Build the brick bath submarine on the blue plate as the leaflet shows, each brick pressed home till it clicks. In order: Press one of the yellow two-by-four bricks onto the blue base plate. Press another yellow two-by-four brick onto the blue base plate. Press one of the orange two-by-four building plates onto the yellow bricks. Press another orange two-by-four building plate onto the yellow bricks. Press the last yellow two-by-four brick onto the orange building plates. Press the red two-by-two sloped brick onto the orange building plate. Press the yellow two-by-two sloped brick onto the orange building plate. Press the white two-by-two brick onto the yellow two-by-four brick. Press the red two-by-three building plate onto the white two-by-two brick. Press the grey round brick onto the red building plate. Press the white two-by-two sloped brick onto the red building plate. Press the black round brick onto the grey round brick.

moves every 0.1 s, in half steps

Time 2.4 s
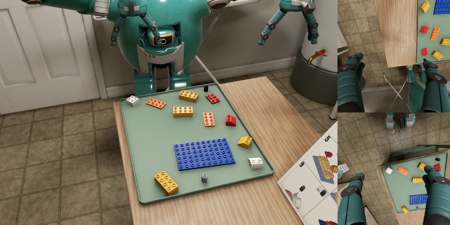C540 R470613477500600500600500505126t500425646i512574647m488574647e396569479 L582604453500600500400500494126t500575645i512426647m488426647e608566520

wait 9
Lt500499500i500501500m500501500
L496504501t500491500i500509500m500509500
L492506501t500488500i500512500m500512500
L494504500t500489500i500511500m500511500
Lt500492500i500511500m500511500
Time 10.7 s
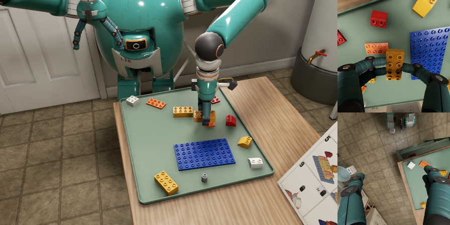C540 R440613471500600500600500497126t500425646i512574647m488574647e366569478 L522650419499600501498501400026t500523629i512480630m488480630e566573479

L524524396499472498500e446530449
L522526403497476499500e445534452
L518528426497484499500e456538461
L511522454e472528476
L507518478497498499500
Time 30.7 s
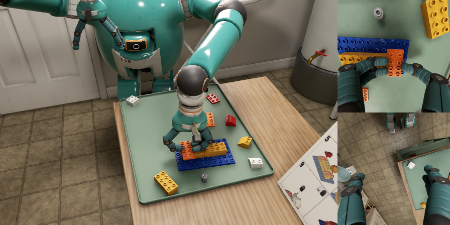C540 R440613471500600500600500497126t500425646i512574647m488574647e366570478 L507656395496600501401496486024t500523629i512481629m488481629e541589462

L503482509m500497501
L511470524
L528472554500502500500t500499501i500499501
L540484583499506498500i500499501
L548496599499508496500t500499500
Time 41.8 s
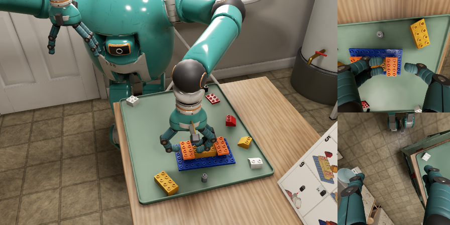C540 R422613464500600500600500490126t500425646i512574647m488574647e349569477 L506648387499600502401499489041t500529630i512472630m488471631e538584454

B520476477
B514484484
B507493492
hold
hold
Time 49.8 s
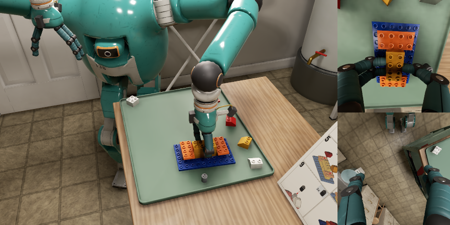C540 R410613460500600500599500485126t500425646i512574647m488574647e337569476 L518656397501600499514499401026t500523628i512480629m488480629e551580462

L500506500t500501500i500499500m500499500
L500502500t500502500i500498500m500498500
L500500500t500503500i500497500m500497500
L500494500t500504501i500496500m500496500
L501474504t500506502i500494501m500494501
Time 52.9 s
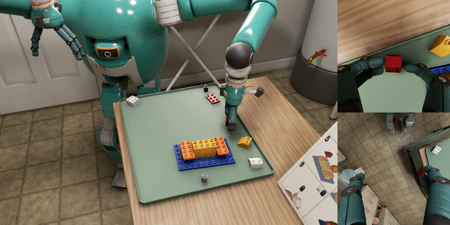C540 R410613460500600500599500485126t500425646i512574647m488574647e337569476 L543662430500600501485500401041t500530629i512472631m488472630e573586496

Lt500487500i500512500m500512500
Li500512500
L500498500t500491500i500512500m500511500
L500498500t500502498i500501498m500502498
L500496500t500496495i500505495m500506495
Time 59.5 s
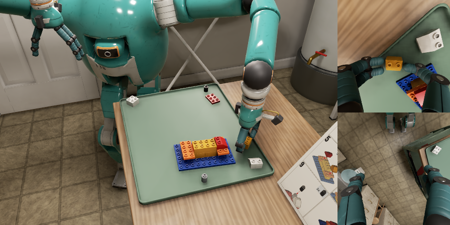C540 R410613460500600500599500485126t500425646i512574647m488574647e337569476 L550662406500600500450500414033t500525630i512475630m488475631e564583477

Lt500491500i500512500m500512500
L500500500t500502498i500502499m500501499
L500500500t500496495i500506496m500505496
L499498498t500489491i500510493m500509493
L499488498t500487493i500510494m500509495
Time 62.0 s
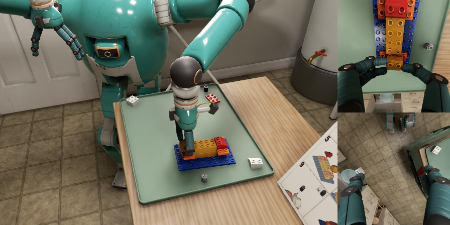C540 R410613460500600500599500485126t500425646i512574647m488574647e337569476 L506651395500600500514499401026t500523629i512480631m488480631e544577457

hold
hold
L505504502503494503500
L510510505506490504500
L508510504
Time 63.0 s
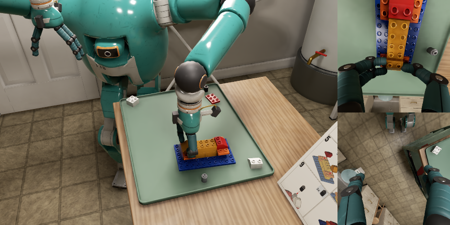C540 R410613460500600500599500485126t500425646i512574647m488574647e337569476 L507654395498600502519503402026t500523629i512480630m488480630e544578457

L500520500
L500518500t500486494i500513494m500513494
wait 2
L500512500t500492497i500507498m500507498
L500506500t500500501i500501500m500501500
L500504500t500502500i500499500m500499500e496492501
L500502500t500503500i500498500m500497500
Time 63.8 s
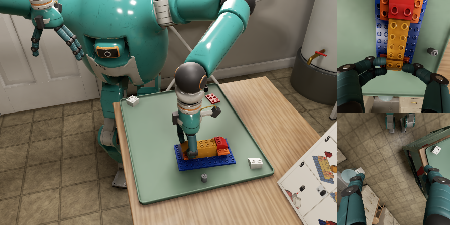C540 R410613460500600500599500485126t500425646i512574647m488574647e337569476 L507654395498600503519503402027t500524629i512479630m488480630e544578457

L500500500t500504500i500497500m500496500
L500494500t500506501i500493500m500493500
L497478503t500504500
L490462512t500502500
L472460540498506501500m500498500
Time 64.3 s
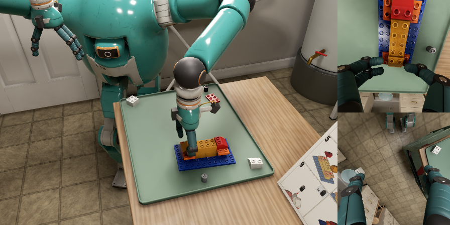C540 R410613460500600500599500485126t500425646i512574647m488574647e337569476 L506650396498600503519503402040t500530629i512472630m488473630e544576458

L452466566498514501500m500499501
L441486583500526500500
L436502589500536500500
L433512592500542500500
L431512593500544500500e495484504
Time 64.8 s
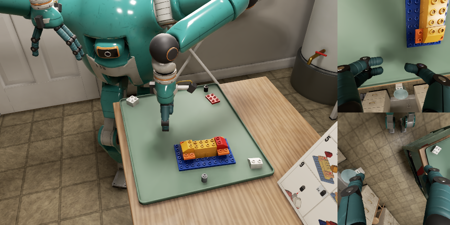C540 R410613460500600500599500485126t500425646i512574647m488574647e337569476 L491647418499600502493501400041t500530629i512471630m488471631e548573463

L431512593498544501500
L431512593498544501500
L435512591500544500500
L435512591500542500500
L436514589500538500500
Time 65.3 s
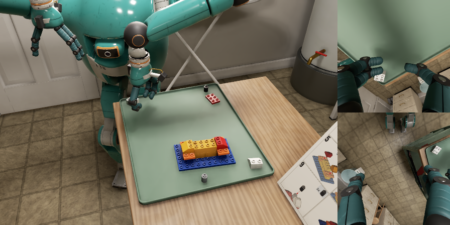C540 R410613460500600500599500485126t500425646i512574647m488574647e337569476 L473650444500600500453500412041t500530629i512471630m488471631e542569460

L442516582500532500500e446480473
L456518562500520500500
L472520540
L486516515
L495510504503500501500
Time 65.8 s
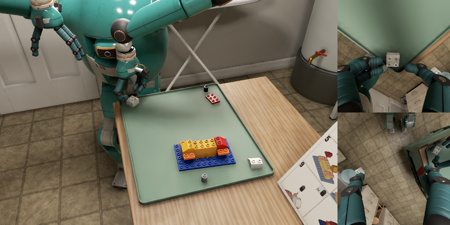C540 R410613460500600500599500485126t500425646i512574647m488574647e337569476 L462655458500600499440500420041t500530629i512471630m488471631e531566454

L500506500
hold
hold
hold
L499516503
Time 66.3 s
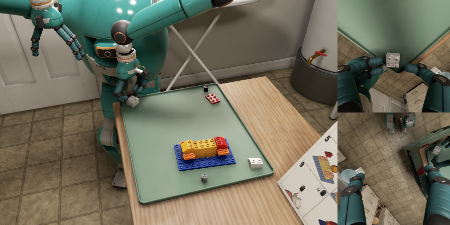C540 R410613460500600500599500485126t500425646i512574647m488574647e337569476 L462656458500600500440500420041t500530629i512471630m488471631e531567454

L499530504
L499530504
L501520502500502500500
L501512502
hold
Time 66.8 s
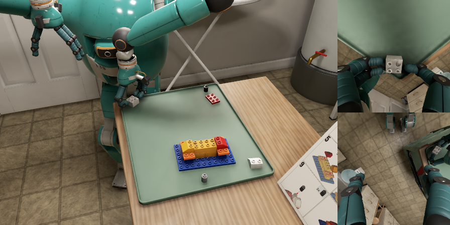C540 R410613460500600500599500485126t500425646i512574647m488574647e337569476 L462662459500600500439500421041t500530629i512471630m488471631e529570451

L500500500
hold
Lt500495501i500504501m500504500
Lt500487501i500512501m500512500
L500502500i500512500m500512500
Lt500491500i500512500m500512500
L500500500t500502498i500502498m500502498
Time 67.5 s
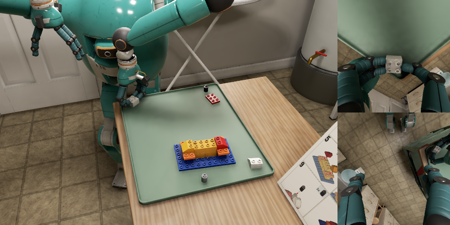C540 R410613460500600500599500485126t500425646i512574647m488574647e337569476 L462662459500600500439500421027t500522631i512478632m488478632e529570451

L499500498t500496494i500506495m500506495
L499498498t500489491i500511493m500510493
L500490500t500486492
L504482499t500485493i500512495m500512495
L515482484
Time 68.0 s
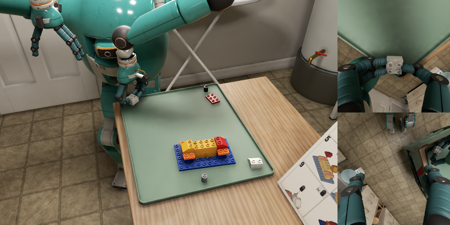C540 R410613460500600500599500485126t500425646i512574647m488574647e337569476 L462660459500600500439500421026t500523628i512480630m488480630e530569452

L530486466500504500500e538498523
L551484446500514500500
L567478427500526500500
L577476417500532500500
L580476414500534500500
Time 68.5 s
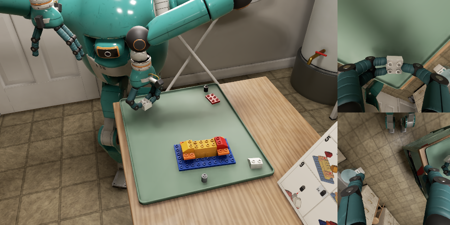C540 R410613460500600500599500485126t500425646i512574647m488574647e337569476 L477654443499600500427500432026t500523629i512480630m488480630e546572461

L580476414499538498500
L578476415497538499500e531508527
L578476417497538499500e520504520
L580474414497538499500
L580476414499536498500
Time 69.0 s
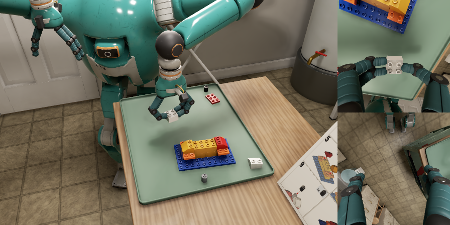C540 R410613460500600500599500485126t500425646i512574647m488574647e337569476 L498647419499600500408499461026t500523629i512480630m488480630e554575468

L578476415499536498500
L577482417499532498500
L570492424499526498500
L551510446497516499500
L529524468
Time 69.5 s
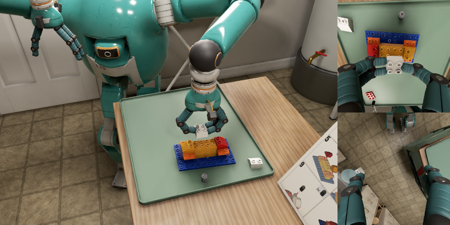C540 R410613460500600500599500485126t500425646i512574647m488574647e337569476 L517645399500600500401500484026t500523629i512480630m488480630e552578464

L510522488
L503512497500500500500
L499504498
L498504501
L498502501
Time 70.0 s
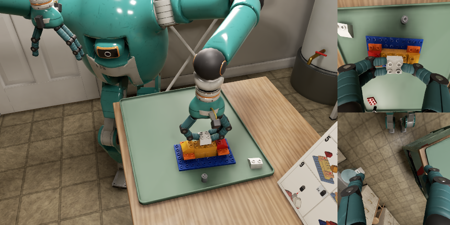C540 R410613460500600500599500485126t500425646i512574647m488574647e337569476 L518648397500600500401500485026t500523629i512480630m488480630e552579463

hold
L500500500
Le498494501
hold
hold
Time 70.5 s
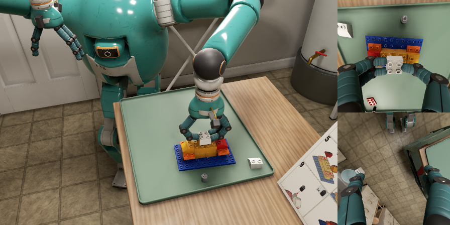C540 R410613460500600500599500485126t500425646i512574647m488574647e337569476 L518648397500600500401500485026t500523629i512480630m488480630e552579464

hold
hold
L501506497501502502500
L503510497501502504500
L503510497
L500508500
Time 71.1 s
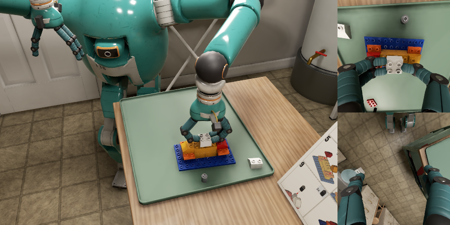C540 R410613460500600500599500485126t500425646i512574647m488574647e337569476 L519650397498600501401498486026t500523629i512480630m488480630e552579463

L498510501
L500512500
L500516500
L500520500
L500518500
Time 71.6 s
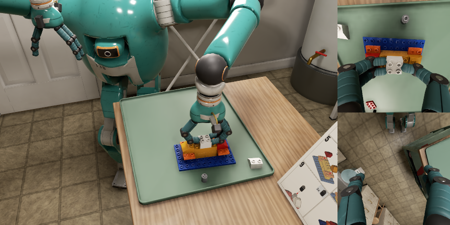C540 R410613460500600500599500485126t500425646i512574647m488574647e337569476 L519651397498600500401498486026t500523628i512480630m488480629e552580463

L500516500
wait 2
L500512500t500493497i500507498m500507498
L500508500t500500501i500501500m500501500
L500504500t500502500i500499500m500499500
L500502500t500503500i500497500m500497500
L500500500t500503500i500496500m500496500
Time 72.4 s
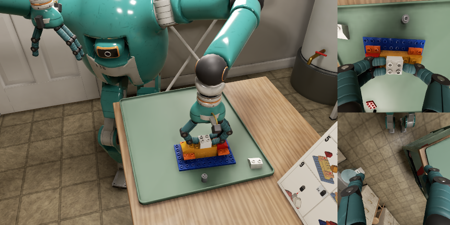C540 R410613460500600500599500485126t500425646i512574647m488574647e337569476 L519651397498600500401498486030t500525628i512478630m488478629e552580463

L501496502t500505501i500494501m500494501
L500478506
L504462516t500502501
L511462547500498500500i500498500
L518474581500494500500m500499500
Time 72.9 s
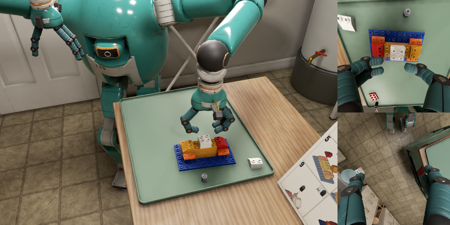C540 R410613460500600500599500485126t500425646i512574647m488574647e337569476 L520645401498600500401498485040t500530629i512472630m488473630e555578468

L524492602500488500500i500499500
L524510608500484500500
L525518610502482499500
L525520610502480499500
L525520612501480497500
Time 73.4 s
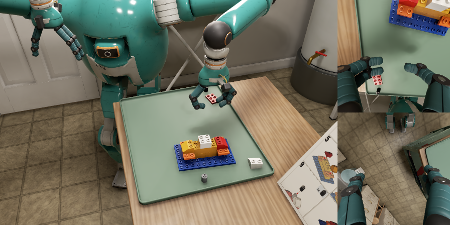C540 R410613460500600500599500485126t500425646i512574647m488574647e337569476 L527647433499600499405499469040t500529629i512472630m488472630e571584492

L525520610501482497500e533542597
L523522606502482499500e528550602
L520524597502484499500
L516524573502490499500
L510522545
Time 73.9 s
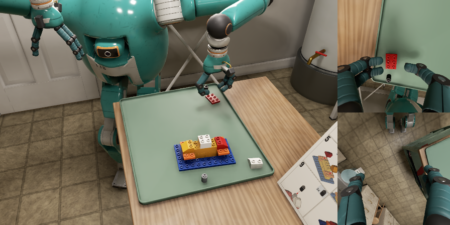C540 R410613460500600500599500485126t500425646i512574647m488574647e337569476 L533654458500600499410500457040t500529629i512472630m488472630e577594517

L505516520
L502510506
hold
L499502498
hold
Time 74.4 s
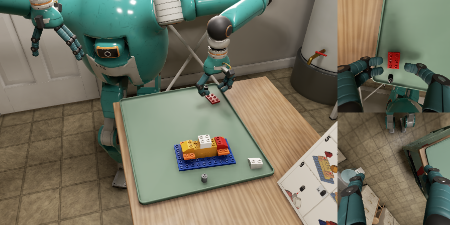C540 R410613460500600500599500485126t500425646i512574647m488574647e337569476 L533655459500600500410500457040t500529629i512472630m488472630e577595520

L500502500
hold
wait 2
L500504500t500495500i500505500m500505500
L500510500
L500518500t500495500
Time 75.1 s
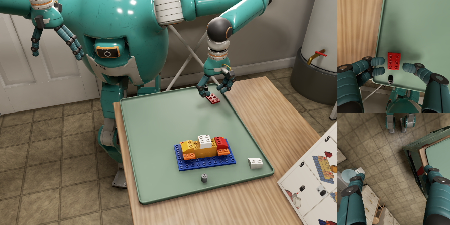C540 R410613460500600500599500485126t500425646i512574647m488574647e337569476 L533657459500600500410500457034t500526629i512475630m488475630e577595520

L500526500i500503500m500503500
L500526500t500499499
L500520500t500500499e503506501
L500512500t500499499i500503499m500503499
L500504500t500494498i500506498m500506498
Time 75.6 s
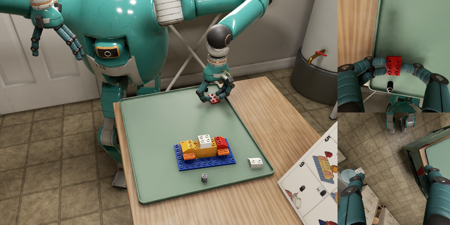C540 R410613460500600500599500485126t500425646i512574647m488574647e337569476 L533662459500600500410500457027t500523628i512479630m488479630e577595520

Lt500499500i500501500m500501500
Lt500501501i500498501m500498501
Lt500499502i500502502m500502502
Lt500496501i500504501m500504501
hold
Lt500495500i500505500m500505500
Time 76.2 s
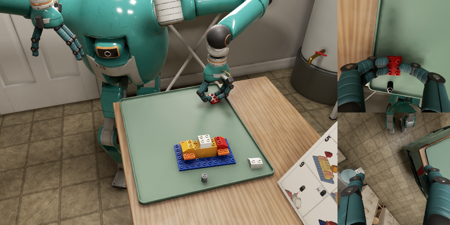C540 R410613460500600500599500485126t500425646i512574647m488574647e337569476 L533662459500600500410500457019t500519630i512483631m488483631e577595520

Lt500501500i500501500m500501500
Lt500498498i500503498m500503498
Lt500495496i500505497m500505497
Lt500492496i500506497m500506497
L500498500
L500490500i500507497m500507497
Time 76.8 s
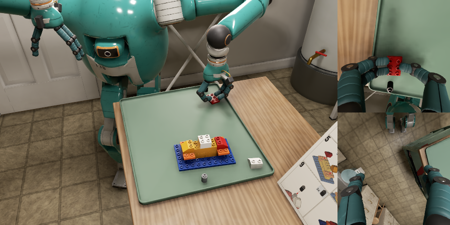C540 R410613460500600500599500485126t500425646i512574647m488574647e337569476 L533662459500600500410500457018t500519630i512484631m488484631e577595520

L499480496
L494474477500494500500t500491495
L489472453500484500500
L483462423500460500500
L477450400500436500500
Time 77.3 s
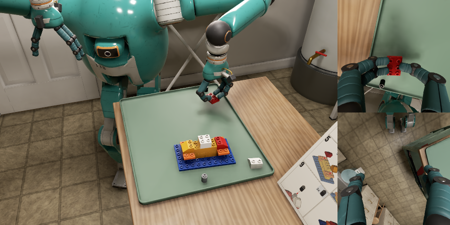C540 R410613460500600500599500485126t500425646i512574647m488574647e337569476 L531655450500600500417500444018t500519630i512484631m488484631e576591509

L474446386500422500500
L473452382500418500500
L471460379498416501500
L473470376498418501500e443464399
L473480376499420498500e433466403
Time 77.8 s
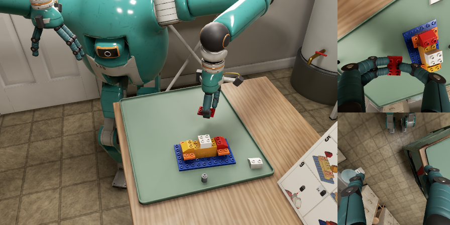C540 R410613460500600500599500485126t500425646i512574647m488574647e337569476 L524643421500600500470500405018t500519630i512484631m488484631e564579480

L475488382499428498500e429476409
L480500409497454499500e444490433
L487510441498480501500e461498457
L496510470498494501500
L499508492
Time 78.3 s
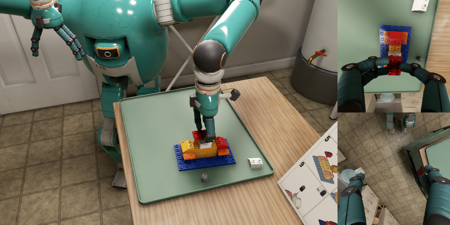C540 R410613460500600500599500485126t500425646i512574647m488574647e337569476 L518643397500600501514501401018t500519630i512484631m488484631e551576464

hold
L501504502
hold
hold
hold
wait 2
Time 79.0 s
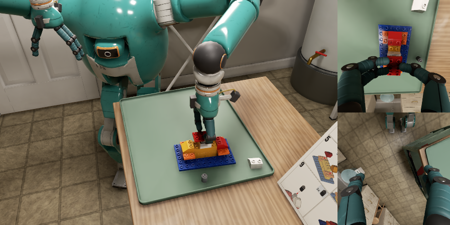C540 R410613460500600500599500485126t500425646i512574647m488574647e337569476 L518643397500600500514500401018t500519630i512484631m488484631e551577464

L501504502497500499500
L501508504493500498500
L501508502495500498500
L500508500
L500512500
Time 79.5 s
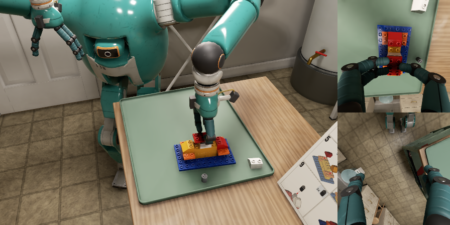C540 R410613460500600500599500485126t500425646i512574647m488574647e337569476 L519645397501600497514497401018t500519630i512484631m488484631e552577465

L500514500
L500518500
L500524500
L501522502
hold
